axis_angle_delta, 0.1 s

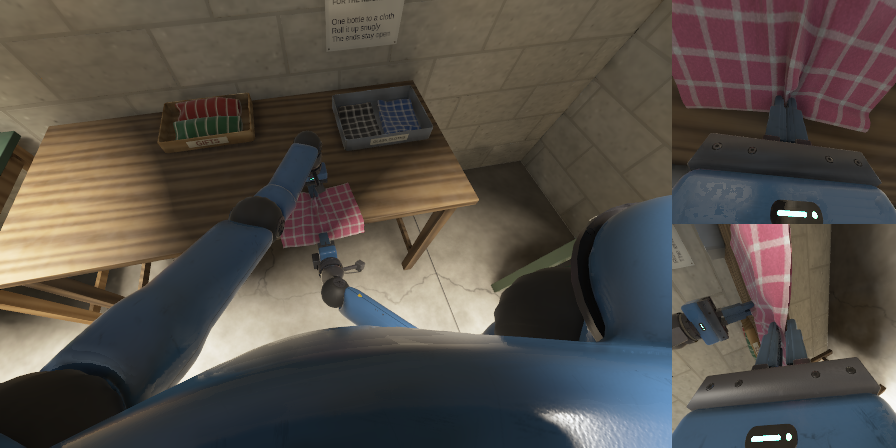R 460 -45 2, 90 0 -44, -44 0 -90, 12. L 638 -40 14, 0 0 -100, 0 100 0, 4. Base. Camera 93 -13 770, 47 -9 -88, -19 -98 0

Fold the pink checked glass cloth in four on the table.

right position: 0.0 0.0 0.1; rotation: -0.01 0.92 0.38 0.1; gripper: 0.8
left position: -0.1 0.1 -0.3; rotation: 0.67 -0.05 0.74 0.2; gripper: 0.1
base: 0.0 0.0 0.0
